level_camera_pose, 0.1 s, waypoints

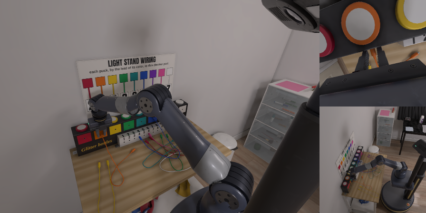R -292 590 715, -12 98 18, 84 0 54, 23. Base. Camera 712, 3 49 87, 100 -5 0
R427648429488598518584500554023 B500500500

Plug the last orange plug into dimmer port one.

R429644428488598518584501554030 B500501500
